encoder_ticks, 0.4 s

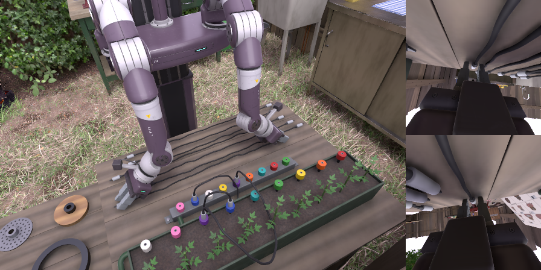R joints 1 66 45 59 -81 48 -14, 425 -357 18, 0 -73 -68, 100 -1 0, 22. L joints -13 69 39 61 -67 50 -15, 427 268 19, -1 73 -68, -100 1 2, 22. Torso joints 872. Base. Camera 920 -247 706, -66 25 -70, 42 91 -6
2057,2794,2564,2715,1126,2592,1892,22,1901,2832,2490,2742,1282,2622,1874,22,872,0,0,2048

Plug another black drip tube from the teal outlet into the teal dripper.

2055,2798,2562,2711,1128,2592,1890,0,1901,2834,2491,2739,1280,2618,1877,0,872,0,0,2048
